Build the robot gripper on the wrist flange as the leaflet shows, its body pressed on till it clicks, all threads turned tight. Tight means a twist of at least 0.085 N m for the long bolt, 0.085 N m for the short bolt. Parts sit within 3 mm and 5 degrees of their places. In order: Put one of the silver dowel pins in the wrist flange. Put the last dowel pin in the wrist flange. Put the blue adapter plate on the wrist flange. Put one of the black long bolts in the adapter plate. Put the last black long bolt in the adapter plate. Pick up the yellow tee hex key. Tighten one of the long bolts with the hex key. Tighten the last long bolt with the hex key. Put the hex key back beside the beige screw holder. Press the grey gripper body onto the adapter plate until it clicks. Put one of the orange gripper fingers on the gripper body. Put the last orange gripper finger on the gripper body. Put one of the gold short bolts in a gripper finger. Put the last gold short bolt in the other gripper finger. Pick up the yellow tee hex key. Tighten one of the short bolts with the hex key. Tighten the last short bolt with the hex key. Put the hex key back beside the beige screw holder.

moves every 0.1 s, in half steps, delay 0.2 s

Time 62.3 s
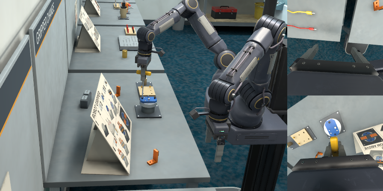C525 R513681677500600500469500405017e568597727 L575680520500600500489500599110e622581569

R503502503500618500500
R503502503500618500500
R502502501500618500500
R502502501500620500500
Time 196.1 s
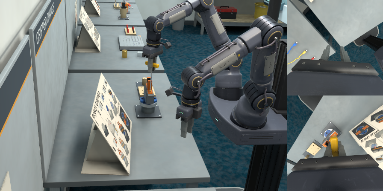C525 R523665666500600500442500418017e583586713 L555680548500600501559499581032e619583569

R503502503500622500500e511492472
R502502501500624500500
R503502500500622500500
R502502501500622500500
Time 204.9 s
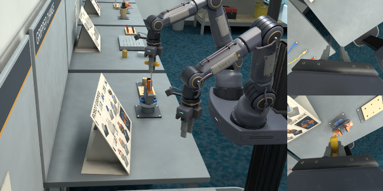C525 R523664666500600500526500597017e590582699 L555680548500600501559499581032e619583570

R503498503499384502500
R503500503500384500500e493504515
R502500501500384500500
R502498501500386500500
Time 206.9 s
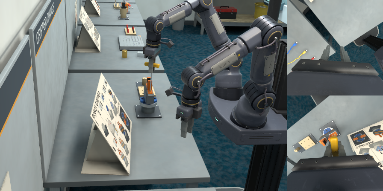C525 R523666666500600500459500409017e582587714 L555680548500600501559499581032e619583569

R504502501500614500500
R503502500500618500500
R502502501498616499500e511492472
R502502501498612499500
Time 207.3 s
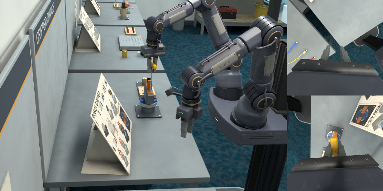C525 R523666666500600500405500468017e584585710 L555680548500600501559499581032e619583569

R503502500500616500500
R503502500500616500500
R504502501500616500500
R503502500498614499500
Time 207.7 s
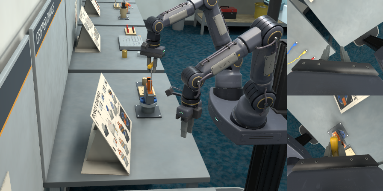C525 R523666666500600500408500540017e587583705 L555680548500600501559499581032e619583569

R503502500498616499500
R503502500500616500500
R503502500499612502500
R502502501499614502500
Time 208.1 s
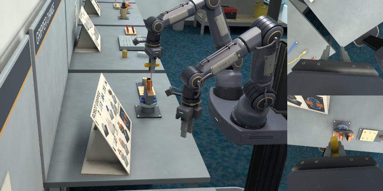C525 R523666666500600500480500598017e589582701 L555680548500600501559499581032e619583569

R502502501497616500500
R502502501498614499500
R503502500500614500500
R503502500500612500500
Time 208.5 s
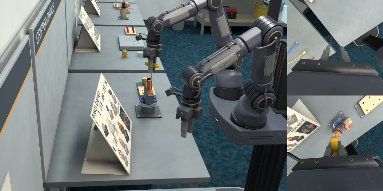C525 R523666666500600500550500586017e591582696 L555680548500600501559499581032e619583569

R502502501500588500500
R502502501499560502500
R502502501499548502500
R502502501499544502500e504502480
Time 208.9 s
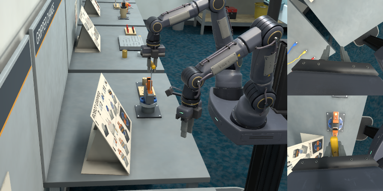C525 R523666666500600500598500518017e593581690 L555680548500600501559499581032e619583569

R502498501500486500500
hold
hold
hold
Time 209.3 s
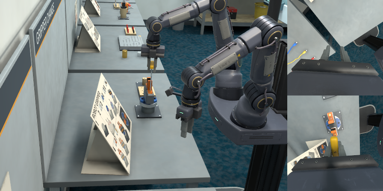C525 R523666666500600501600500503017e594582688 L555680548500600501559499581032e619583569

hold
R503478503
R503452503500496500500
R503424505500484500500
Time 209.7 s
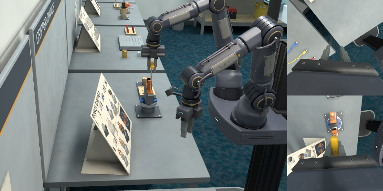C525 R523666666500600500600500508017e594581688 L555680548500600501559499581032e619583570

R502410507500466500500
R500428513500438500500
R500458518500412500500
R499480523500400500500
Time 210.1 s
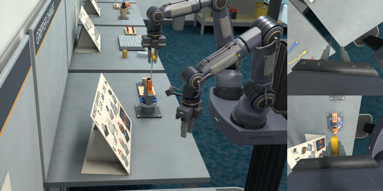C525 R523651667500600500598500521017e596580692 L555680548500600501559499581032e619583570

R500490521500400500500
R502496520501400498500
R500496521501396498500
R499496520500400500500
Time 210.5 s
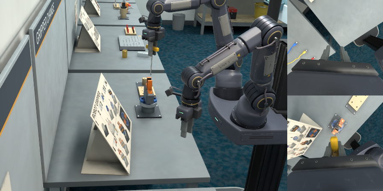C525 R522646671500600500562500579017e595580699 L555680548500600501559499581032e619583569

R499494520500398500500
R502494520500398500500
R502496520500398500500
R500496521500398500500
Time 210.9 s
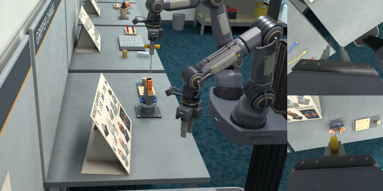C525 R522645675500600500489500599017e594580705 L555680548500600501559499581032e619583570

R499494520500396500500
R499494520500398500500
R500496518500398500500
R500496518500398500500
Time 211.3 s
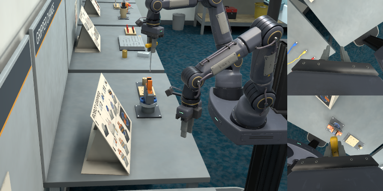C525 R521644679500600500423500564017e593581710 L555680548500600501559499581032e619583570

R500494521500396500500
R500494521499398502500
R502494520499398502500
R502496520502396501500
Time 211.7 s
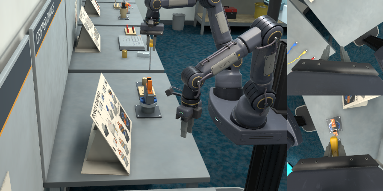C525 R521644682500600500400500503017e592582714 L555680548500600501559499581032e619583570

R500500518502396501500
R499518520500398500500
R500542518500408500500
R501570514500436500500
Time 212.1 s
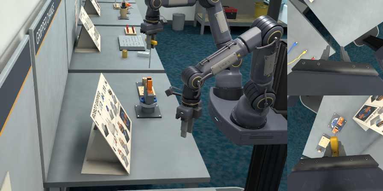C525 R520643687500600500433500426017e592582718 L555680548500600501559499581032e619583570

R502584507500466500500e487506500
R502570501500488500500
R503544500
R503520503
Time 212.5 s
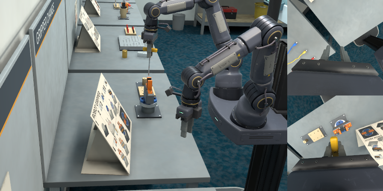C525 R520657690500600500476500403017e590584721 L555680548500600501559499581032e619583569

hold
hold
hold
R501500498
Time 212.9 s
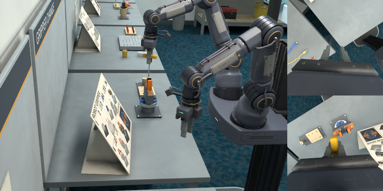C525 R520663689500600500477500403017e589584720 L555680548500600501559499581032e619583570

R501502498
R501506498500498500500
R503510500
R502508501
hold
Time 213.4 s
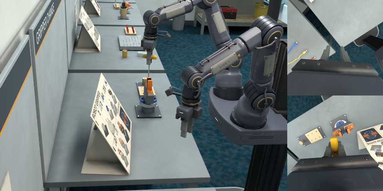C525 R520664689500600500478500402017e589584720 L555680548500600501559499581032e619583570

hold
R504500501499550502500
R504500501499600502500
R503500500500618500500
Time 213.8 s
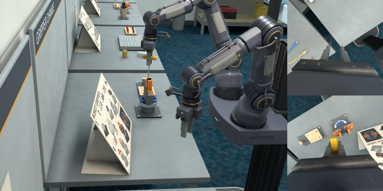C525 R520665689500600500474500403017e589585720 L555680548500600501559499581032e619583570

R503500500498618499500
R503500500498618499500
R503500500500616500500
R503500500498618499500
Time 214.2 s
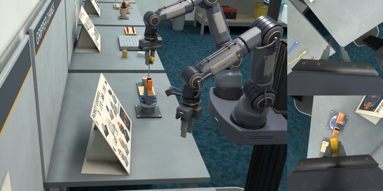C525 R520665689500600500409500458017e590583717 L555680548500600501559499581032e619583569

R503500500498618499500
R503500500498620499500
R504502498500618500500e504494474
R504502498499618502500
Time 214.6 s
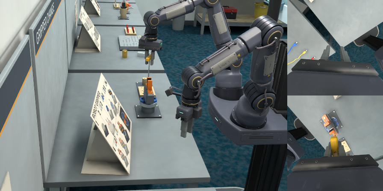C525 R520665689500600500410500544017e591582714 L555680548500600501559499581032e619583569

R503502500497620500500
R501502498497618500500
R501502498498620499500
R501502498498620499500
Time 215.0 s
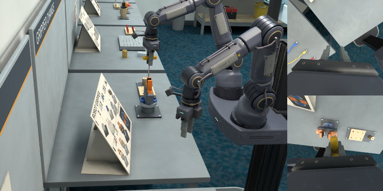C525 R520665689499600500477500597017e592581709 L555680548500600501559499581032e619583569

R501502498497622500500
R503502500497618500500e504498467
R503502500497618500500
R501502498499618502500
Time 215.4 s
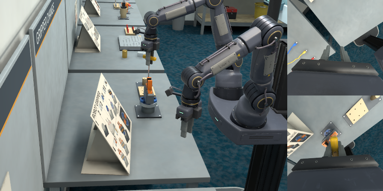C525 R520665689500600501562500578017e593581704 L555680548500600501559499581032e619583569

R500502500500620500500
R500502500497620500500
R502502501497620500500
R503502500499618502500
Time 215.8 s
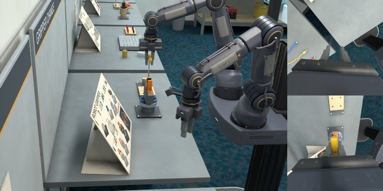C525 R520665689500600501599500513017e594580696 L555680548500600501559499581032e619583569

R503500500499606502500
R503494500500560500500
R502490501500500500500
R502490501497444500500
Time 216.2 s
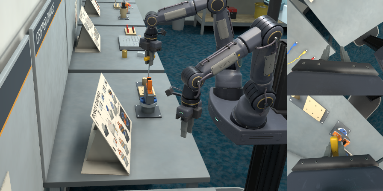C525 R520665689500600500570500429017e594581688 L555680548500600501559499581032e619583569

R503494503497406500500
R503498503500390500500
R503498500500386500500
R503498500500386500500
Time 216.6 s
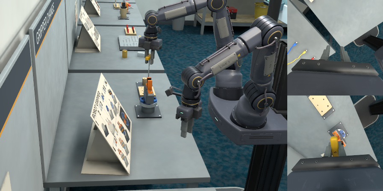C525 R520664689500600500595500469017e594580692 L555680548500600501559499581032e619583569

R503498503500384500500
R503500503500386500500
R503498503500384500500e497502521
R504498501500384500500
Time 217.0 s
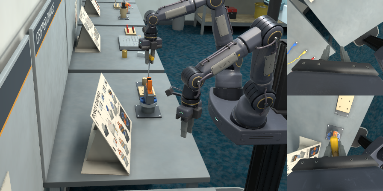C525 R520664689500600500585500552017e594580700 L555680548500600501559499581032e619583569

R503498500500386500500
R502498501500384500500
R502500504499386502500
R503500503499384502500
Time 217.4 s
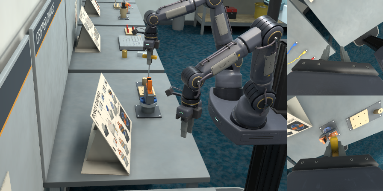C525 R520664689500600500516500599017e593581706 L555680548500600501559499581032e619583570

R502498501502384501500
R502498501502386501500
R502498501500386500500
R503498503500384500500
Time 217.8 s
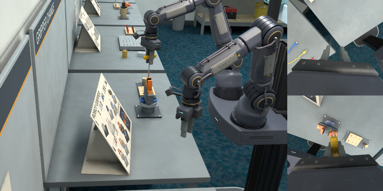C525 R520664689500600500435500576017e592581711 L555680548500600501559499581032e619583570

R502498501500386500500
R502500501500382500500
R502500501500386500500
R502498501502384501500e497502510
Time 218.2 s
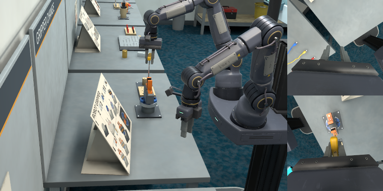C525 R520664689500600500400500500017e591582715 L555680548500600501559499581032e619583570

R502498501499386502500
R502498501500384500500
R502500501500392500500
R502506501500432500500
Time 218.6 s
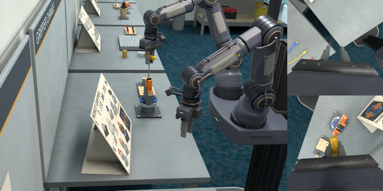C525 R520664689500600500427500432017e590583718 L555680548500600501559499581032e619583569

R502512501500474500500
R503508500
hold
hold
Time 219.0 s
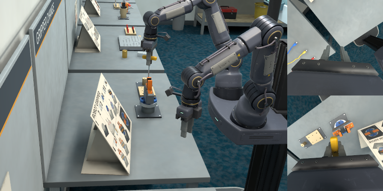C525 R520665689500600500471500404017e589584720 L555680548500600501559499581032e619583569

R503502500499550502500
R503502500499600502500
R503502500500620500500
R503502500498618499500
R504502501497620500500
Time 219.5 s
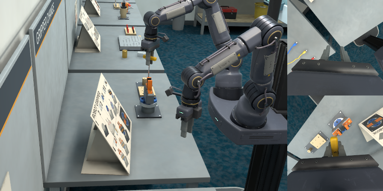C525 R520665689499600500439500421017e589584719 L555680548500600501559499581032e619583569

R504502501497620500500e505494475
R503502500498620499500
R503502497498622499500
R504502498498622499500
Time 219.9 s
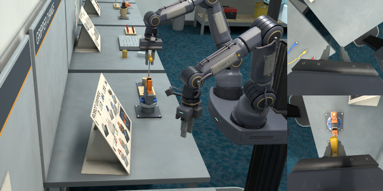C525 R520665689499600500400499496017e591582715 L555680548500600501559499581032e619583569

R504502498498620499500
R504502498498620499500
R501502498498622499500
R501502498498622499500
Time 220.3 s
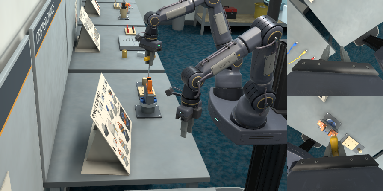C525 R520665689500600500434499575017e592581711 L555680548500600501559499581032e619583569

R501502498497620500500
R503504500499618502500
R501504498499620502500
R501504498497622500500e503498463
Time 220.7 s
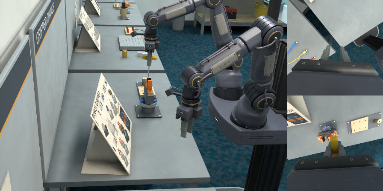C525 R520665689500600500517500598017e592581706 L555680548500600501559499581032e619583569

R501504498497622500500
R501504498500620500500
R501504498499620502500
R502504501497620500500
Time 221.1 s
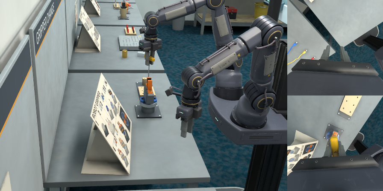C525 R520665689500600500588500548017e593580699 L555680548500600501559499581032e619583569

R502504501497622500500
R502504501499622502500
R503502500500612500500
R503496500500560500500
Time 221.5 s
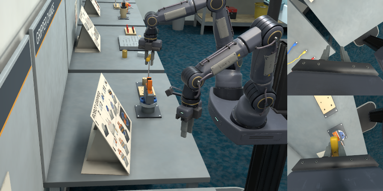C525 R520665689500600500593500463017e594581691 L555680548500600501559499581032e619583569

R502490501500504500500
R502488501499446502500
R503492500499406502500
R503498503500388500500
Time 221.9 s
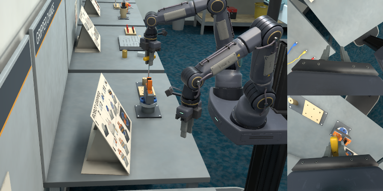C525 R520665689500600501567500426017e594581686 L555680548500600501559499581032e619583569

R503498503500384500500
R502498501500384500500
R503498500500384500500
R503498500500388500500
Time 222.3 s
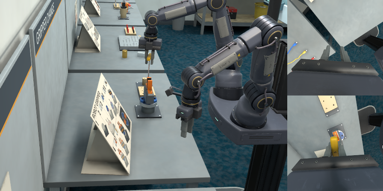C525 R520664689500600500600500494017e594580695 L555680548500600501559499581032e619583569

R503498503500386500500
R503500503500384500500e496502520
R503500503500386500500
R503498500500386500500
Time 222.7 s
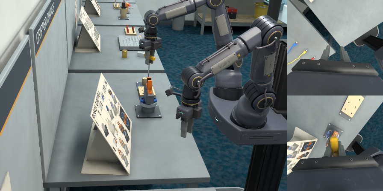C525 R520664689500600500569500572017e593580703 L555680548500600501559499581032e619583569

R503498503500386500500
R503498503500382500500
R503500503500386500500
R502498501502384501500
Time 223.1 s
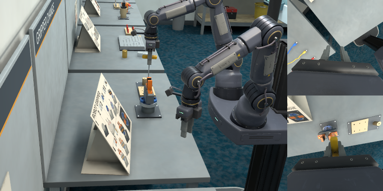C525 R520664689500600500490500600017e593581708 L555680548500600501559499581032e619583569

R502498501502386501500
R502498501500384500500
R502500501500386500500
R502500501500386500500
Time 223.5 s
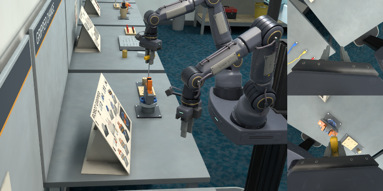C525 R520664689500600500418500557017e592582712 L555680548500600501559499581032e619583569

R502498501500384500500
R502498501500384500500
R502498501500384500500
R502498501499384502500e497504510
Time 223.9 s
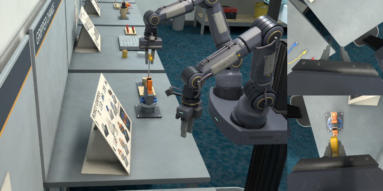C525 R520664689500600500403500475017e590583716 L555680548500600501559499581032e619583569

R502500501499392502500
R503506500500432500500
R502512501
R502508501500496500500
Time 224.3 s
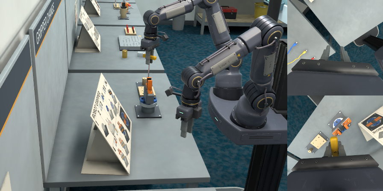C525 R520664689500600500455500411017e589584719 L555680548500600501559499581032e619583569

hold
hold
R503502500500550500500
R503502500500600500500
